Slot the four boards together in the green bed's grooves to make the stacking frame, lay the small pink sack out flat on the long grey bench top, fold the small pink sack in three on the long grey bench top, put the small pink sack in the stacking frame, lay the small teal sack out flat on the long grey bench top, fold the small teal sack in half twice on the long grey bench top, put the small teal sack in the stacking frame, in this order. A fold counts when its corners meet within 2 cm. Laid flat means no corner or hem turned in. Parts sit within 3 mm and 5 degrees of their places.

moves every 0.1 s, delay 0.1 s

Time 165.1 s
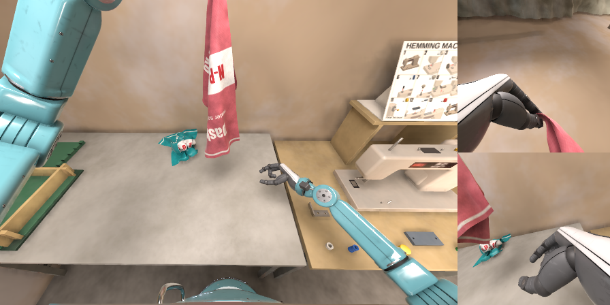C546 R535627340412546512511495599018t515524624i515570625m506543574e603602244 L492488367562538568488591461000t510461626i517451625m506456565e412542300 E500546

Re522480514
Re523476517
Re520476518
Re516477518
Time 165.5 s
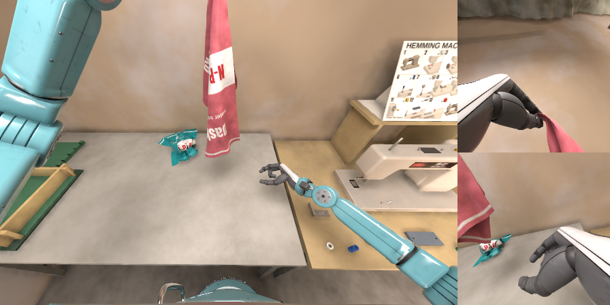C546 R535627340412546512511495599018t515524624i515570625m506543574e610594249 L492488367562538568488591461000t510461626i517451625m506456565e412542300 E500546

Re513478517
Re509481515
Re506487510
hold
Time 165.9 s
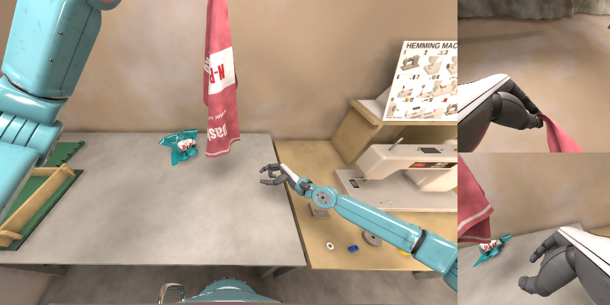C546 R535628340412545512511495599018t515524624i515570625m506543574e616585255 L492488367562538568488591461000t510461626i517451625m506456565e412542300 E500546

hold
Re501498502
hold
hold
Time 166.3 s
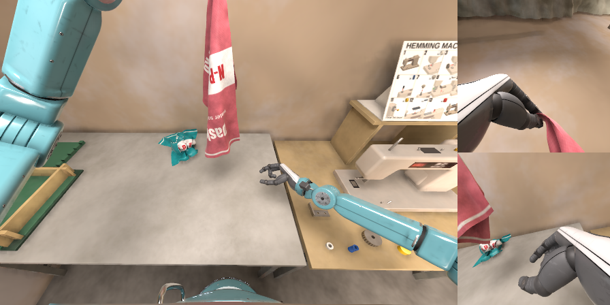C546 R535628340412545512511495599018t515524624i515570625m506543574e616584257 L492488367562538568488591461000t510461626i517451625m506456565e412542300 E500546

hold
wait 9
R498500500500502500500e494513490 L501500499500497500500
R496501499499504501500e497506496 L502500498500493500500
R495503498498507502500e497507495 L505501496500488500500
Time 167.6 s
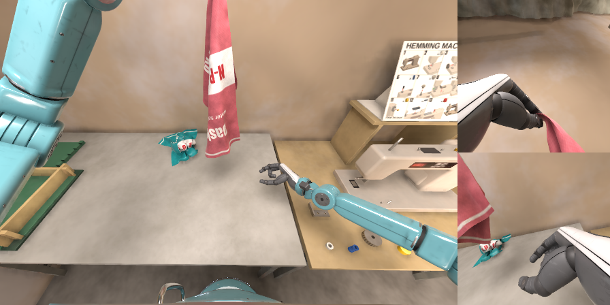C546 R535627340412545512511495599018t515524624i515570625m506543574e616585255 L492488367561538569488591461000t510461626i517451625m506456565e412542300 E500546

R492502498499510503500e493512492 L506501495501484499500
R489503497498513504500e487522484 L506500496501481499500t505488497
R489501498499515505500e482527479 L506499495501481499500
R490502498499513504500 L506500494501481499500t505486497i501508497
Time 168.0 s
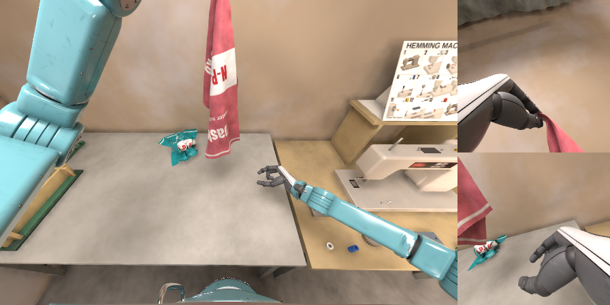C546 R532629339413544520522498598018t515524624i515570625m506543574e613590252 L493488366545537581498592460000t510461626i517451625m506456566e419544302 E500546

R491503498498512503500 L507501495501480500500t505485496i501510496m500499499
R491504498498511503500 L507501496500480500500t506484496i502511496m500499498
R491503498498511503500 L507500495501481500500t506481495i502514495
R490503498498511502500 L507500495501481499500t506480494i503515494m500500498
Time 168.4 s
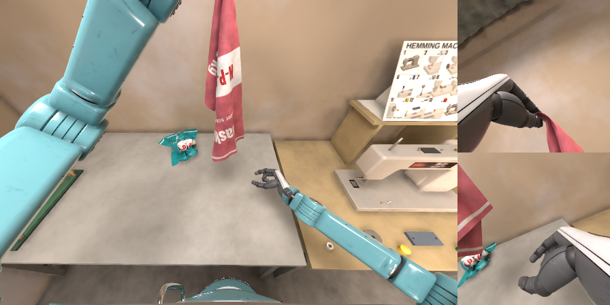C546 R528630339415540535539502592018t515524624i515570625m506543574e604600244 L495488364521535591510592462000t510460626i517450625m506455565e431541305 E500546

R490503497498511502500 L507500496501481499500t506484496i502511496
R491503498498511503500 L507500497500481500500t506488497i502509497
R491503498498511503500 L507500496500481500500m500500501e528483498
R490503498498511503500 L507501496501480499500t506487497e525476496
